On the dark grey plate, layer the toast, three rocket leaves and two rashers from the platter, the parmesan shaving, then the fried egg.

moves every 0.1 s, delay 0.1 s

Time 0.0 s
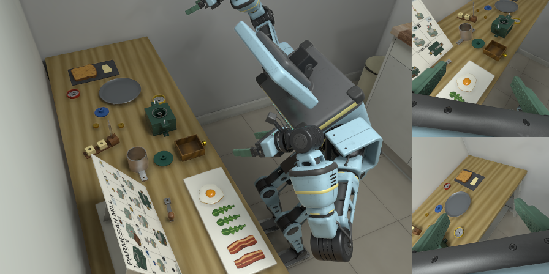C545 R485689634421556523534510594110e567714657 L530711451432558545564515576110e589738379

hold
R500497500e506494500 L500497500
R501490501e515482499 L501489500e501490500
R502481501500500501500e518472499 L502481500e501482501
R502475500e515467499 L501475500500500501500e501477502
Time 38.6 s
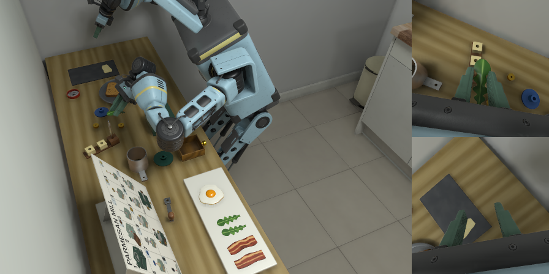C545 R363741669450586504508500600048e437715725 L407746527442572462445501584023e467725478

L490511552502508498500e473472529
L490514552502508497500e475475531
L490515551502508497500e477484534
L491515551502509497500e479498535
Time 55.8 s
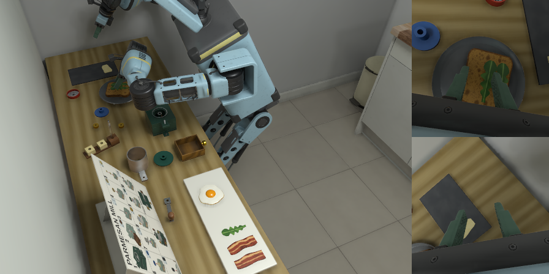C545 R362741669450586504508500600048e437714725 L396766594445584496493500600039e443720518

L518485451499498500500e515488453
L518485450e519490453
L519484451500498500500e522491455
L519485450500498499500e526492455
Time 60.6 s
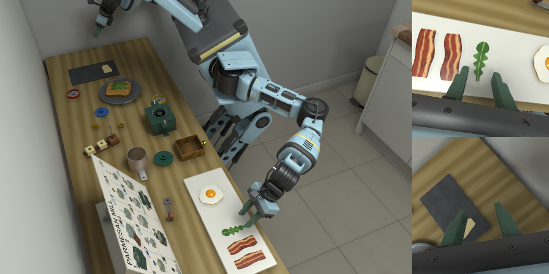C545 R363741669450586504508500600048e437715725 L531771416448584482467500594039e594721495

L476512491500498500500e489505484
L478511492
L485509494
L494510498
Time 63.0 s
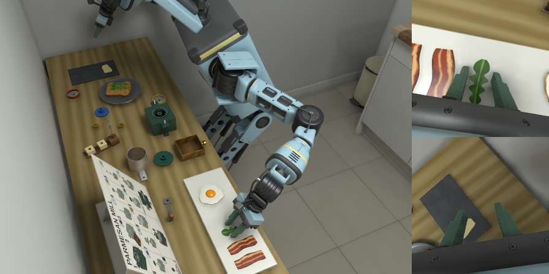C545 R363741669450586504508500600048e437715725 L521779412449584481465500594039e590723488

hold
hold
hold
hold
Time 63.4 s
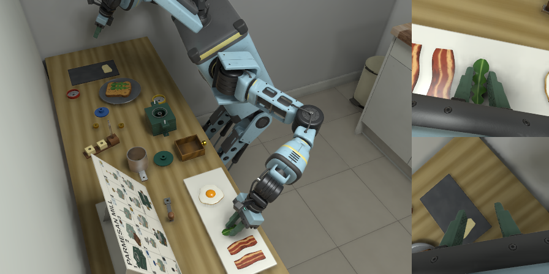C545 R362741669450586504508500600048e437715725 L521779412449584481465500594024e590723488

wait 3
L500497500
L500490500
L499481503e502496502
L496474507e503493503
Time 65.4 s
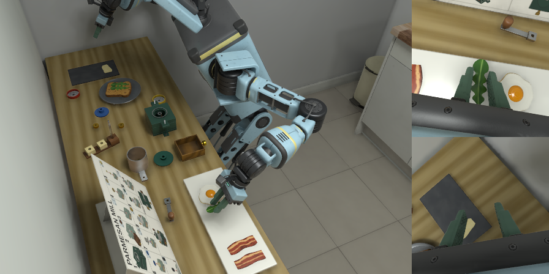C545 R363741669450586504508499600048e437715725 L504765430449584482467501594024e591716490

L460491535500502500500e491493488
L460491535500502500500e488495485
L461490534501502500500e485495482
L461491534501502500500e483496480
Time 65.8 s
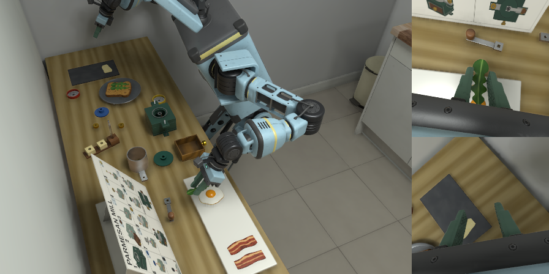C545 R363741669450586504508499600048e437714725 L488761443449584483469501595024e588714485

L460490534500502501500e479497478
L460490534500502500500e472499474
L460490533500502500500e469499473
L460490533500502500500e465500472
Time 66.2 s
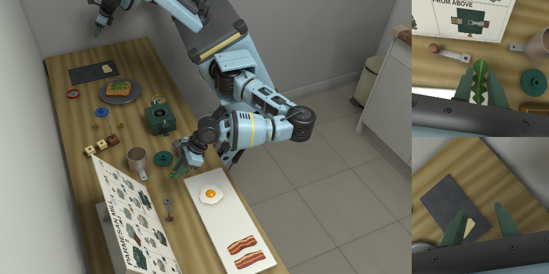C545 R363741669450586504508500600048e437715725 L469756459448584485473501596024e575712473

L461490534501502500500e459502472
L460488533500502501500e453499474
L461491533500502500500e450501475
L462492535501502500500
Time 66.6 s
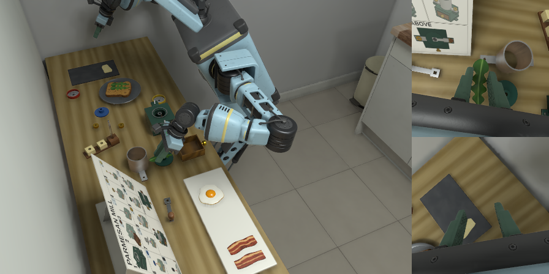C545 R363741669450587504508499600048e437715725 L452752474448584486475500597024e555713461

L463491537500502501500
L465495539500502500500
L468496542501502500500
L471496544501502500500
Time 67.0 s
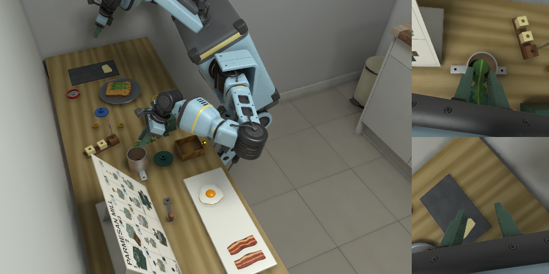C545 R362741669450586504508499600048e437715725 L436749491447584488478500598024e529712455

L475497546500502500500
L478496548500502501500
L480496549500502501500e442497510
L481497549500502500500e442494515
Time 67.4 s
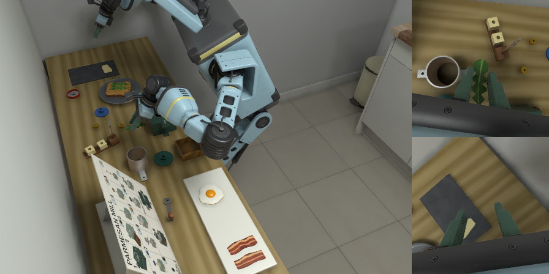C545 R362741669450586504508499600048e437715725 L426747512446584489481500598024e503712458

L480498549500502500500e443495519
L480499549501503500500e446496524
L481504549e448499528
L482509548500502500500e451503531
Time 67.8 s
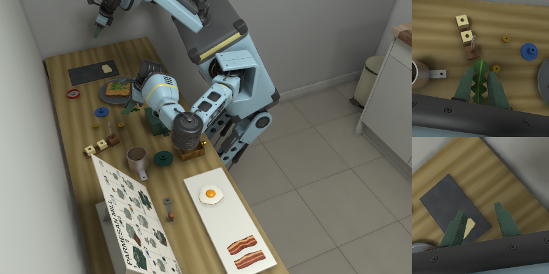C545 R362741669450586504508499600048e437715725 L418747533446584491484500599024e479710468

L482514548500502500500e455506533
L481516547501502500500e460505535
L481515547501502500500
L481516547500502500500
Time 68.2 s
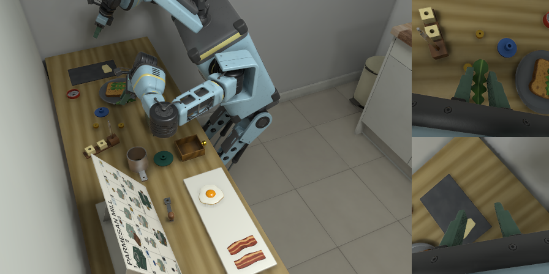C545 R362741669450586504508499600048e437715725 L410753551446584492486500599024e465712479

L481516547500502500500
L481516547501502500500
L481515547501502500500
L481516547500502500500
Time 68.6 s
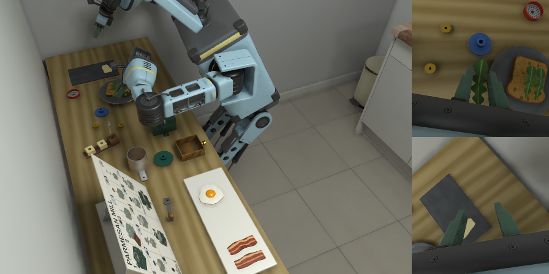C545 R362741669450586504508499600048e437715725 L402760572446584494489500599024e451716497

L480516548500502500500e482506545
L481516546501502500500e486506543
L485519537501502501500
L489523526
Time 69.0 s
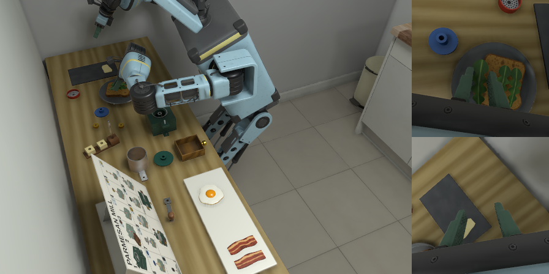C545 R362741669450586504508499600048e437715725 L394767592446584495492500600024e443720517

L494522513500501500500
L498517504
L499509500
L500503500
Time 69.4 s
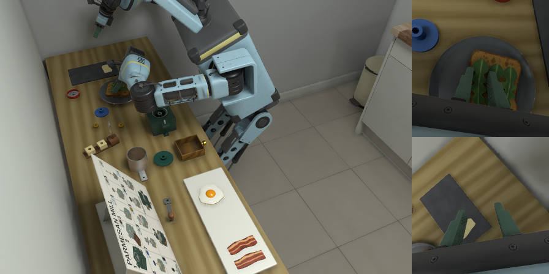C545 R362741669450586504508500600048e437715725 L392776597446584496493500600024e442725524

hold
hold
L500500499500500500518
hold
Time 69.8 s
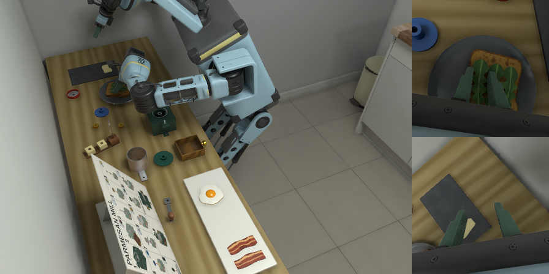C545 R363741669450586504508500600048e437715725 L392776597446584496493500600025e442725524

L500500500
hold
L500498500
L501492498
L503484494
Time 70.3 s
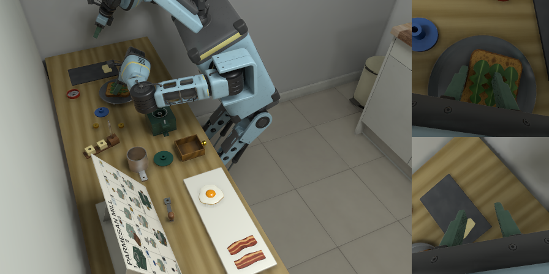C545 R362741669450586504508500600048e437715725 L392775597446584496493500600042e442724524

L509479481500499501500
L514478468
L517479457500498501500
L519482453500497501500e515487456
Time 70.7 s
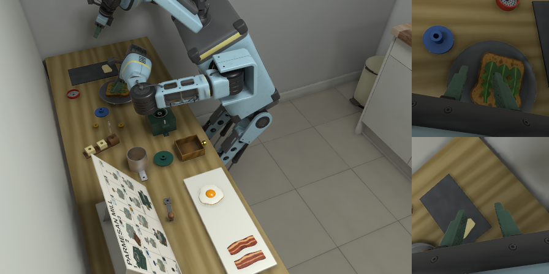C545 R362741669450586504508500600048e437715725 L395767589445583496492500600042e444721516

L520483452
L520483451499498500500
L519483451499497500500
L519483451500497501500
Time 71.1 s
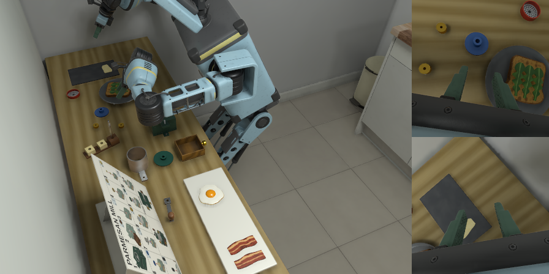C545 R362741669450586504508500600048e437715725 L405758566444583494488500599042e454715492

L519484451500497500500e534489457
L519484451499497500500e536489461
L519483452e540490463
L519484452499498499500e544491464
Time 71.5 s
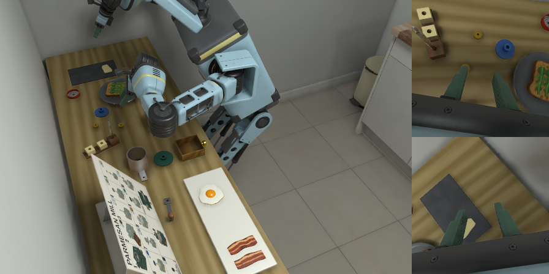C545 R362741669450586504508500600048e437715725 L412752548444582492485500599042e466712478

L519487451500497499500
L520493450500497499500
L519498449500497499500
L519502449500497499500
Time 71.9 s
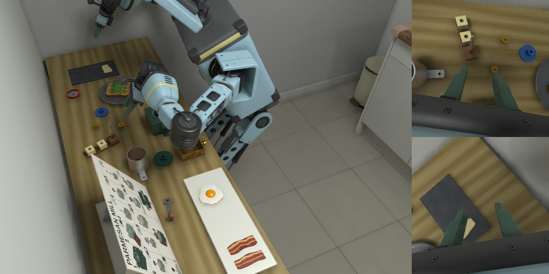C545 R362741669450586504508500600048e437715725 L420747526445583490481500598042e487710464

L521504450500497498500
L522504451499498498500
L524504452500498498500
L528504453500497497500
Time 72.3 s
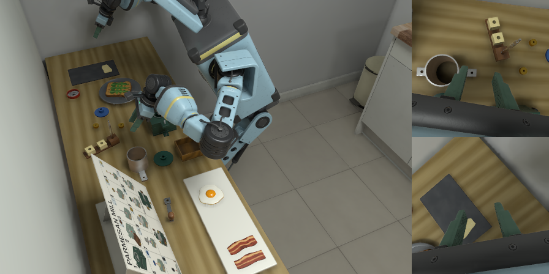C545 R362741669450586504508500600048e437715725 L429748504447584488478500597042e512713456

L532504456500497497500
L535504459501497497500
L537506461501497496500
L538508462501497495500e552500512
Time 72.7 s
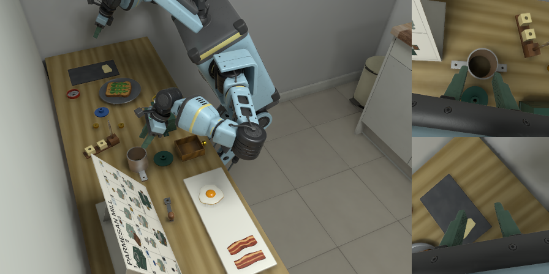C545 R362741669450586504508500600048e437715725 L443750485451586487474499596042e538713456

L538509462501498495500e548504515
L539510463501498495500e544502518
L539511463501497495500e541499519
L539512463501497495500e534499519
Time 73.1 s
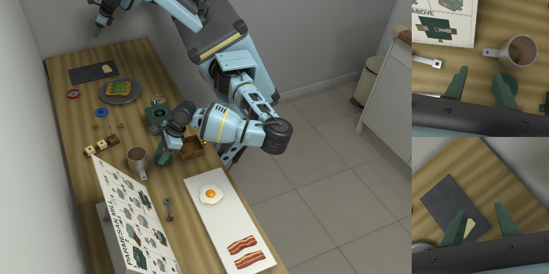C545 R362741669450586504508500600048e437715725 L462754466459590487470500595042e563713465

L538511462501497494500e529501517
L538510462502497494500
L538511462502498494500
L538510462502498493500
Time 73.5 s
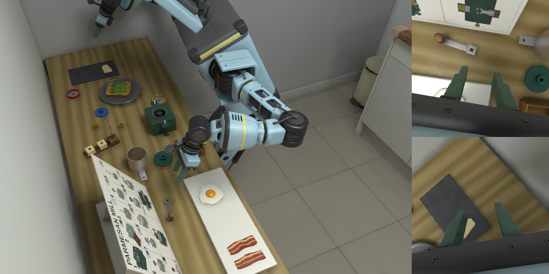C545 R363741669450586504508500600048e437715725 L477758452466593488466500594042e572713471

L538510461502497493500e508498507
L538509461502497493500e506501505
L538509461503497493500e504500503
L538510462503497493500e500498500
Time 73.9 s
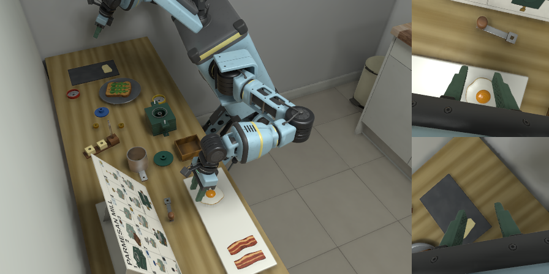C545 R362741669450586504508500600048e437715725 L496763433477597491462500593042e577712475

L538510462503497492500e496498497
L538509462502498492500e495498496
L538509462503498493500e491497493
L539509463503497493500e489499491
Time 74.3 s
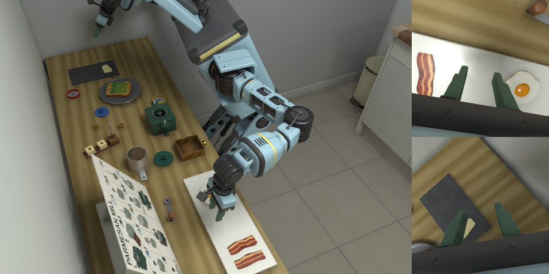C545 R362741669450586504508500600048e437715725 L513767417488599495459500591042e575711473

L537508464503497492500e486500490
L533507467502498493500e484501488
L524506476502499495500
L516503484501499497500
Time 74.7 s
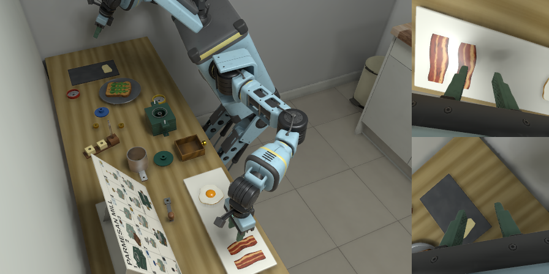C545 R362741669450586504508500600048e437714725 L528771402498600500456499590042e569711468

L508502492500499498500
hold
hold
L500506502500501500500
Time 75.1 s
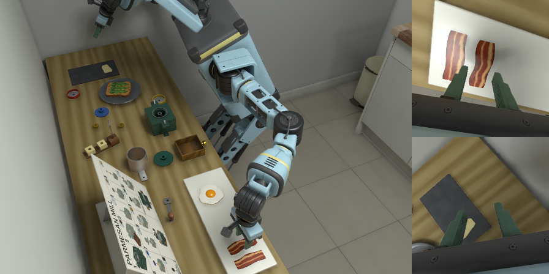C545 R363741669450586504508500600048e437714725 L531772399500600500455500589042e568711468

L500513503500502500500
L500517503500503500500
L500518503
L500516502499501500500
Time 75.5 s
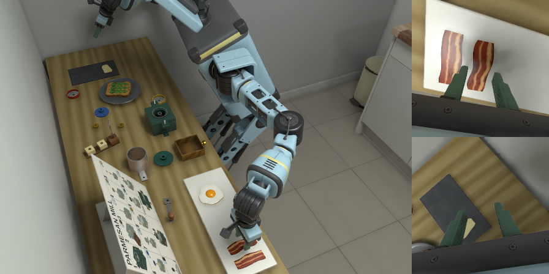C545 R363741669450586504508500600048e437714725 L531777400500600500458500591042e568711468

L500512501
L500510500
L500511500
hold
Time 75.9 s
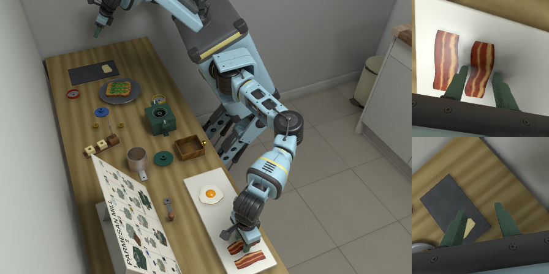C545 R363741670450586504508500600048e437714725 L531780401499600499458500591042e568712468

hold
hold
L500509500
L500506500
L500503500
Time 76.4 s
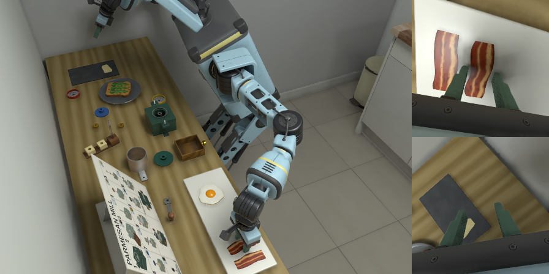C545 R363741669450586504508500600048e437714725 L531780401500600500458500591042e568712468

L500501500
L500500500
L500500500500500500500
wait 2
L500500500500500500482
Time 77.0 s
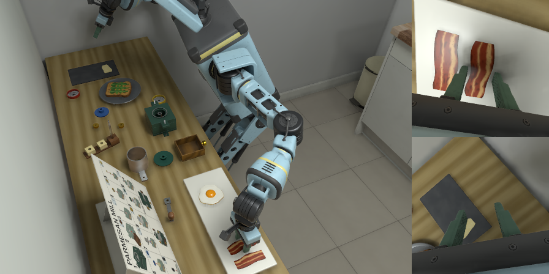C545 R362741669450586504508500600048e437714725 L531780401500600500458500591042e568711468

hold
hold
L500500500500500500496
hold
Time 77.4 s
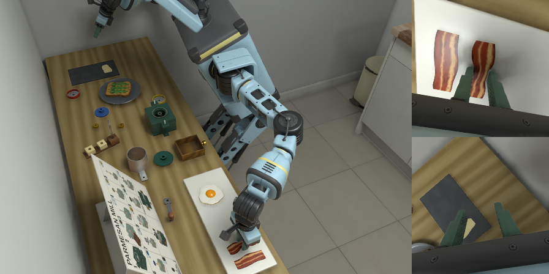C545 R362741669450586504508500600048e437714725 L531780401500600500458500591024e568711468

hold
hold
hold
L500500500500500500496
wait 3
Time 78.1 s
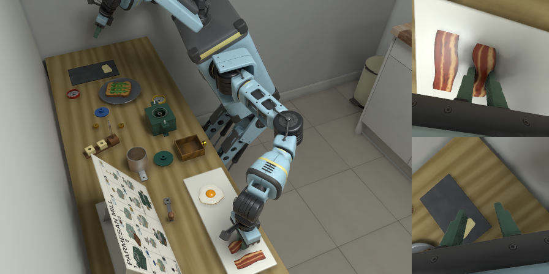C545 R362741669450586504508500600048e437714725 L531780401500600500458500591020e568711468

hold
hold
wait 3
L500493500
L499484501e502501501
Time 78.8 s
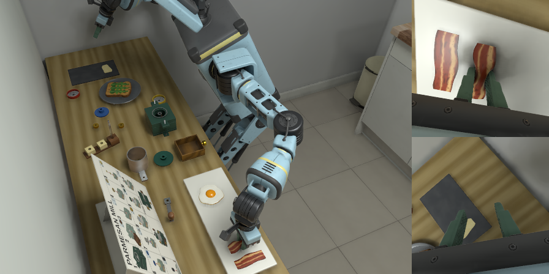C545 R362741669450586504508500600048e437714725 L531780401500600500458500591020e568711468

L497477505e504500502
L495474509e506497504
L494480511e507496505
L493491512
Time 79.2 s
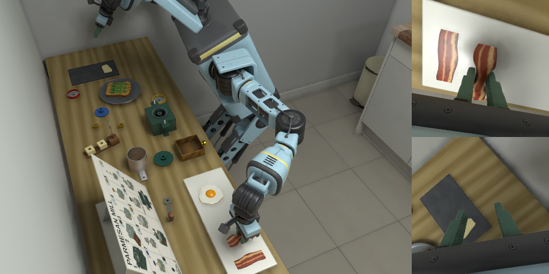C545 R363741669450586504508500600048e437715725 L530770403500600500458500591020e571710470

L494497508
hold
hold
hold
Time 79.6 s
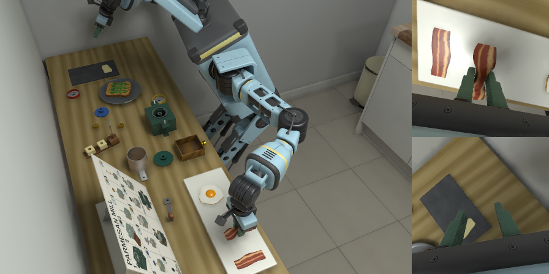C545 R362741669450586504508500600048e437715725 L528769406500600500458500591020e572710470

hold
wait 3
L499500501
L495499507500501500500
L490497516
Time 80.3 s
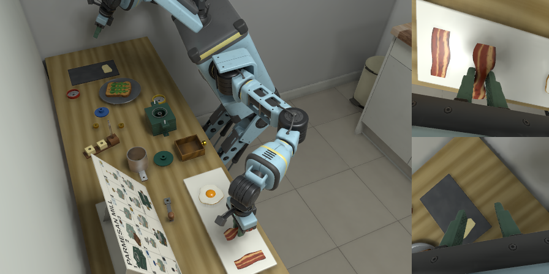C545 R363741669450586504508500600048e437715725 L527769407500600500459500591020e572710470

L483495527500502500500
L476493536500502500500e509500507
L473493541500502500500e508502506
L472493543500502500500e505500504
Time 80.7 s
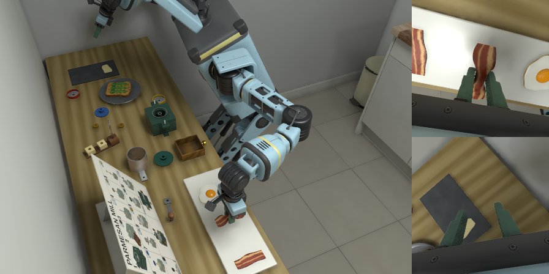C545 R363741669450586504508499600048e437715725 L519767419500600500461500592020e575709473

L472493544500502500500e502498502
L471493544500502500500e500499500
L471493544500503500500e496500497
L471493543501503500500e493500494
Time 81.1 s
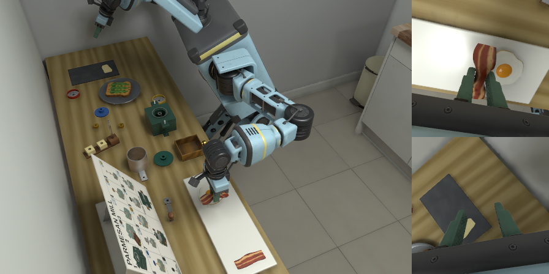C545 R363741669450586504508500600048e437715725 L505763440500600499465501594020e576709473

L472494543501502500500e488502491
L471493543501502500500e486501489
L471493544501502500500e482501487
L471492544500502501500e476504485
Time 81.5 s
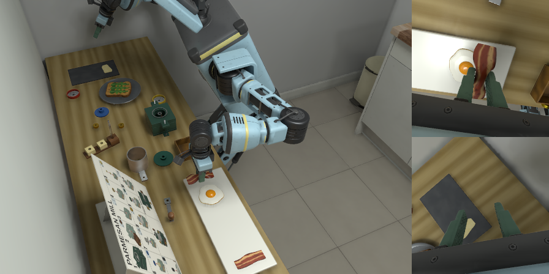C545 R363741669450586504508499600048e437715725 L494760457500600499467500594020e572709470

L471492543500503501500
L471492542
L472493543501502500500
L472492543501503500500
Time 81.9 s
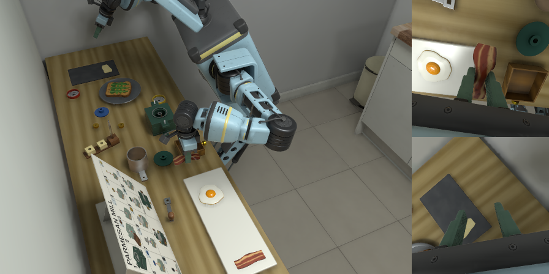C545 R363741669450586504508499600048e437714725 L480756478499600499471501596020e555710461

L471491543
L471491542500502500500
L471491543500502500500
L471491543501502501500
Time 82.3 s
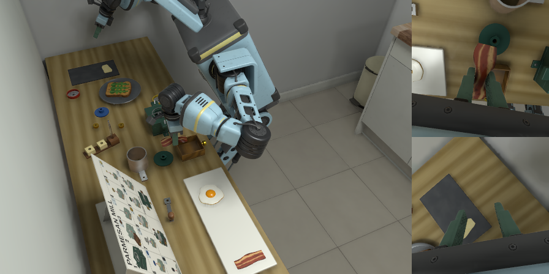C545 R363741669450586504508499600048e437714725 L469753494499600499474501597020e538712456

L471490543501502501500
L472490543501503500500e437498505
L472491543e437495511
L472492544500502500500e438495516
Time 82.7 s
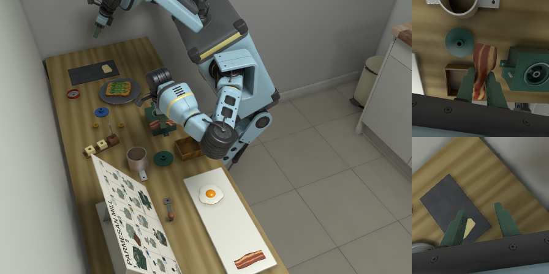C545 R362741669450586504508499600048e437715725 L455748516499600500478500597020e503712458

L472495544500503501500e441497521
L472498544501503501500e446497525
L472499545501502500500e451490527
L471500545501502500500e455483531
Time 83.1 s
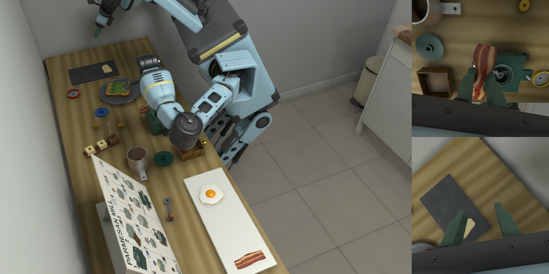C545 R362741669450586504508499600048e437715725 L442747535499600500481500598020e478709469

L471500545500503500500
L472500544500503501500
L472501544501502501500
L471503544501502501500
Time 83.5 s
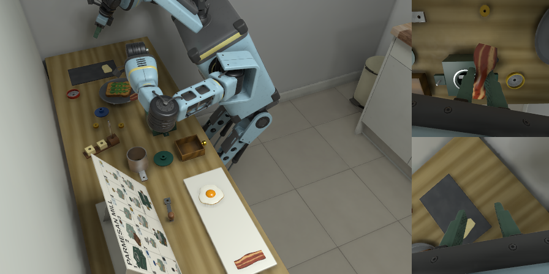C545 R362741669450586504508499600048e437715725 L430747554498600499485501599020e461706484

L472508544501502500500
L473514543501502500500
L473517542500503500500
L473518541500503501500
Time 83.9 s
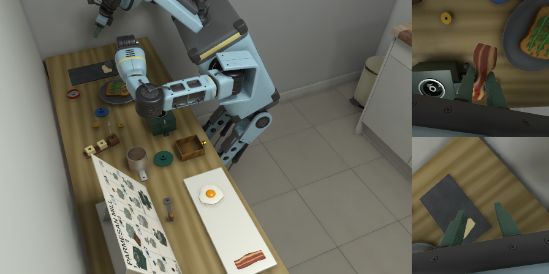C545 R362741669450586504508499600048e437715725 L418752573499600499488501599020e449708503

L473518542501502501500
L473518542501502501500
L472518542501502500500
L472518541500502500500
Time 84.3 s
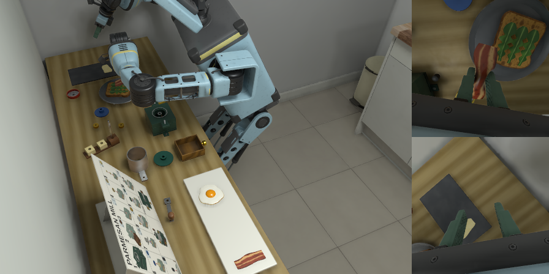C545 R363741669450586504508499600048e437715725 L406760591498600500491500600020e442711522

L473519541500502501500
L475520538501502501500
L482524527
L489527516500501500500
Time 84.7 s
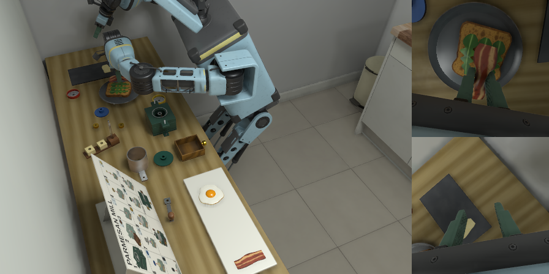C545 R362741669450586504508500600048e437715725 L397769607498600500494500600020e440715542

L494524506
L498518501
L499510499
hold
